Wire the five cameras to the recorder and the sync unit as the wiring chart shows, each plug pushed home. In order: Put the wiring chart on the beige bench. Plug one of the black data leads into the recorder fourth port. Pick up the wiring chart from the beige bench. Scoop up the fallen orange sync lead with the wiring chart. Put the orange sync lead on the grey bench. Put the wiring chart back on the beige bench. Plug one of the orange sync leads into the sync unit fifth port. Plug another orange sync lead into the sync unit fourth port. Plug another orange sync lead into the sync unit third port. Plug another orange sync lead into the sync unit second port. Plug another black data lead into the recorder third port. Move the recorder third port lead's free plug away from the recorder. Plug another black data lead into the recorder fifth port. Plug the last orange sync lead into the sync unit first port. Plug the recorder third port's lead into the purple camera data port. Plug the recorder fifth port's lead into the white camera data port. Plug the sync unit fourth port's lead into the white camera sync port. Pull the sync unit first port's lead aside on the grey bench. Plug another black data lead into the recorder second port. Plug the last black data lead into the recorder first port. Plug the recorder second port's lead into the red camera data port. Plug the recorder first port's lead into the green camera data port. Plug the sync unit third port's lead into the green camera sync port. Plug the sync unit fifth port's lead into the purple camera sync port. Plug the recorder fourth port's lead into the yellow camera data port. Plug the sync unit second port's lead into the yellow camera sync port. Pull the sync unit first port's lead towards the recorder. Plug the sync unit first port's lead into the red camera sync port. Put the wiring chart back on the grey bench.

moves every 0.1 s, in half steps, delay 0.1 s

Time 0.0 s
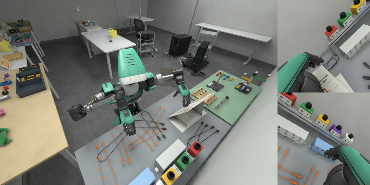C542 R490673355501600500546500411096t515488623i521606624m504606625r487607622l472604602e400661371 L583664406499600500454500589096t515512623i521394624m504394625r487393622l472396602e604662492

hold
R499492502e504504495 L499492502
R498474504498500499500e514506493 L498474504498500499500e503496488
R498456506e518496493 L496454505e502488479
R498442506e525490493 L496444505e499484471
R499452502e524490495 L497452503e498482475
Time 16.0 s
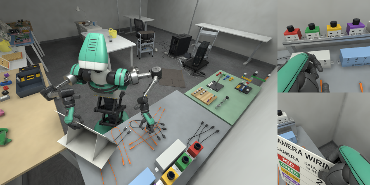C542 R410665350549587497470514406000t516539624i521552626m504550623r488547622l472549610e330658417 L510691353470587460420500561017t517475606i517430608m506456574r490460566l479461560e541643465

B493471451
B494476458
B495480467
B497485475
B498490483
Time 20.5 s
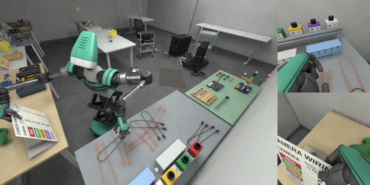C542 R285685374562579498447539424000t515539624i521552626m502549623r488547622l472549610e281667473 L469691346463587467434500575017t517475606i517430608m506456574r490460566l479461560e521643450

R500508500
R500510500
R503512501502500499500
R501512502
R501512502
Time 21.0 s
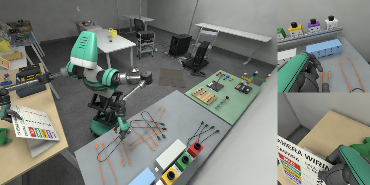C542 R285687373562578498448539425000t515539624i521552626m502549623r488546622l472549610e281668473 L469691346463587467434500575017t517475606i517430608m506456574r490460566l479461560e521643450

R501512502
R500498500
hold
R500498500
hold
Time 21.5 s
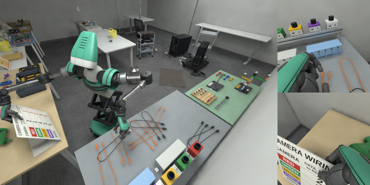C542 R286688373562578498448540425000t515539624i521552626m502549623r488546622l472549610e281668473 L469691346463587467434500575017t517475606i517430608m506456574r490460566l479461560e521643450

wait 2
Rt500518493i499486494m502496497r500498499
Rt500499500i500499500m500499500r500499500
Ri500501500m500501500r500501500l500501500
Rt500499500i499502500m499502500r500502500l500502500
Rt500499500i499502500m499503500r500503500l500503500
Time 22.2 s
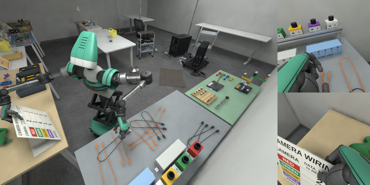C542 R286688373562578498448540425000t516536624i522553626m502550623r488547622l472549610e281668473 L469691346463587467434500575017t517475606i517430608m506456574r490460566l479461560e521643450

Rt500498500i499502500m499503500r500503500l500504500
Rt500492499i499511499m500509501r500513500l499512501
Rt500488500i500516500m501514502r499515500l500518500
Rt500484500i500519499m500515501r500521500l500520500
Rt500487500i500514499m501514501r500519500
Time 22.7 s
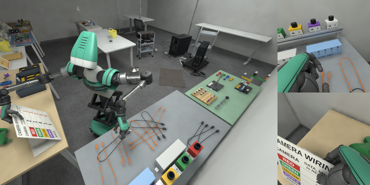C542 R286688374562578498448540425016t515530624i520563626m502560624r487558622l472561610e281668473 L469691346463587467434500575017t517475606i517430608m506456574r490460566l479461560e521643450

Rm502511500l501510499
Ri500503500m502507501r500506500l500507499
Rt500499500
Rl500502500
Rm500501500
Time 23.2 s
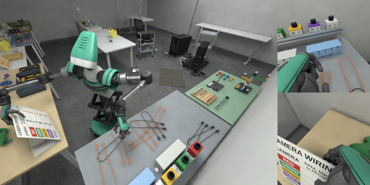C542 R286688373562578498448540425044t515517624i521577625m504575625r487577622l472578609e281668473 L469691346463587467434500575017t517475606i517430608m506456574r490460566l479461560e521643450

hold
R498498501
R497492499
R494482496
R490470491
R486456487
R481444482
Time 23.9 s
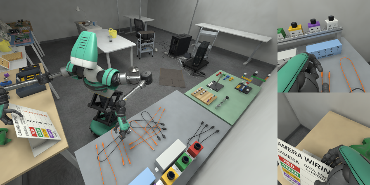C542 R284684372562578498448540425044t515517624i521576625m504576625r487577622l473579609e282666471 L469691346463587467434500575017t517475606i517430608m506456574r490460566l479461560e521643450

R479438481
R479436481
R483450486498500501500
R492472492
hold
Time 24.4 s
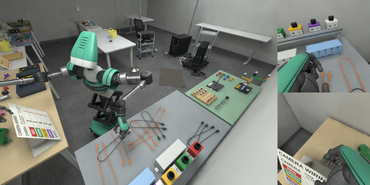C542 R279670368562578498448540424044t515517624i521576625m504576625r487577622l473579609e286657462 L469691346463587467434500575017t517475606i517430608m506456574r490460566l479461560e521643450

hold
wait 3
Ri500501501m500499500
Rt499493502i499509502m500491497r500494498l500499500
Rt499483502i497519501m501475480r501477487l502484497
Rt500475500i496523499m502469459r502466467l506465482
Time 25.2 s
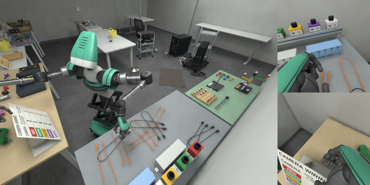C542 R279670368562578498448539424046t515516624i520579626m504574625r487576621l473579609e286657462 L469691346463587467434500575017t517475606i517430608m506456574r490460566l479461560e521643450

Rt501478497i496520496m502479460r502471453l506462460
Rm501491473r502487461l503477456
Rm501499488r501497477l501494472
Rm500500493l500501488
Rm500500496r500500497
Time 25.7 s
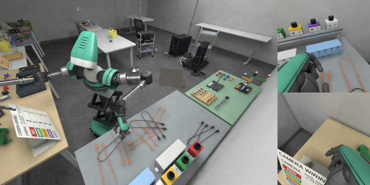C542 R279670368562578498448539424071t515489623i516605624m506543578r490540570l478538564e286657462 L469691346463587467434500575017t517475606i517430608m506456574r490460566l479461560e521643450

Rl500501497
Rr500501499 B500501501
B498505506
B494512515
B490520525
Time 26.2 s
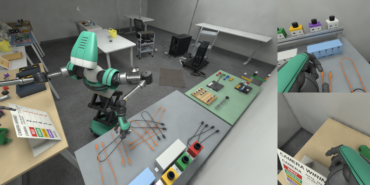C542 R281670367562578498449540424072t515488623i516606623m506543574r490541566l478539560e287657461 L471690347463587466433501574017t517475606i517430608m506456574r490460566l479461560e521643451

R509494501 B487527535
B484533543
B480539550
B478543556
B476546561
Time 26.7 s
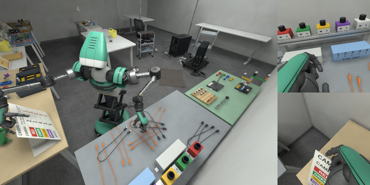C542 R318670352562578507460540417072t515488623i516607623m506543574r490541566l478539560e308657448 L508691359468587462423500564017t517475606i517430608m506456574r490460566l479461560e541643467

B475548563
B474549563
B475548562
B476545560
B478542555
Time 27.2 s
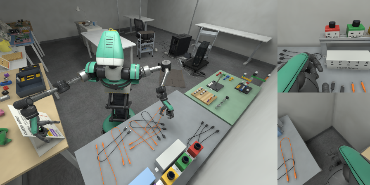C542 R377670341559578520478539411072t515488623i515606623m506543574r490541566l478539560e346657432 L562691388477587455411500546017t517475606i517430608m506456574r490460566l479461560e570643500

B481538549
B484533542
B488525533
B491518523
B496510513
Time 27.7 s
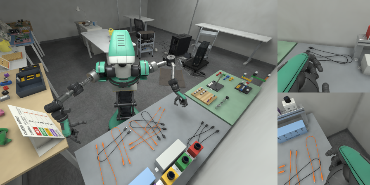C542 R419669341555579529492539408072t515488623i515606623m506543574r490541566l478539560e376657426 L594691415483586452405500533017t517475606i517430608m506456574r490460566l479461560e587643529

hold
hold
hold
hold
hold
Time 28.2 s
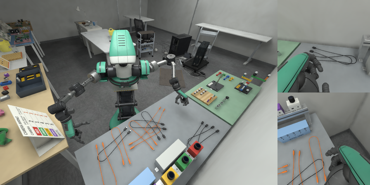C542 R422670340555578530493540408072t515488623i515606623m506543574r490541566l478539560e381657425 L596691417485587452405500531017t517475606i517430608m506456574r490460566l479461560e589643533

hold
hold
hold
R524506515496490499500t500511501i500487502
R552514533492480501500t500516501i500482498
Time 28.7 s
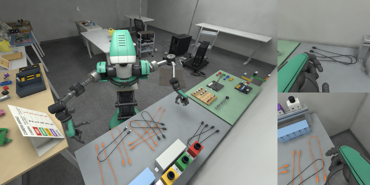C542 R422670340555578530493539408071t516488623i515606623m506543574r490541566l478539560e381657425 L597691417485587452405500531017t517475606i517430608m506456574r490460566l479461560e589643533

R573532545488470500500t500516497i500483495
R579546548486466500500t500513491i500487488
R579560548486464498500t500513483i500488485
R577564548486466496500i501489489
R571570545486468496500t500511491i501490495
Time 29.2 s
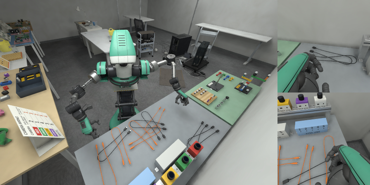C542 R440680352546582534518529406033t516513612i516578610m506543574r490541566l478539560e377666427 L597691417485587452405500531017t517475606i517430608m506456574r490460566l479461560e589643533

R569574545488470497500t500506499i500501500e494542513
R567578543488470497500t501511497i501492497m500500498r500500498l501500498e499540512
R565580540489470495500t501502499i501497499m500501500r500499500l501500500e503542510
R565582540489470495500t501501499m500500501
R561584540491472495500t500499500i500500501m500500501r500500501l500500501
